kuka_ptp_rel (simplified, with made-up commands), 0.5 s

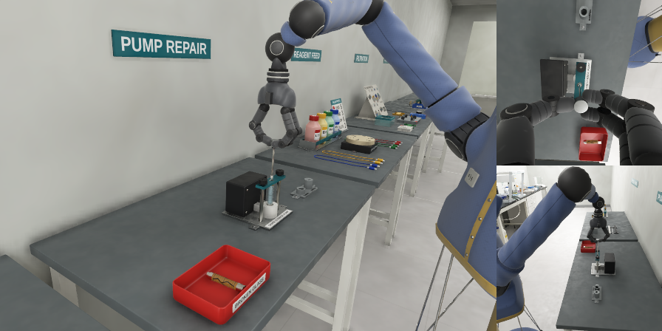R joints 139 19 -121 101 -69 43 16, 717 -42 1047, 0 0 -100, -88 47 0, 8, tips 0 -17 158, 15 14 160, -15 13 159. Torso joints 464. Camera 715 891 1289, 7 -95 -31, -99 -9 4

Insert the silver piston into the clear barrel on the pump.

PTP_REL {A1 -2.48, A2 0.55, A3 -0.22, A4 2.05, A5 1.94, A6 -3.31, A7 2.18}
GRIP(0.0)
SET_index({index_x 0.0, index_y -1.1, index_z -1.0})
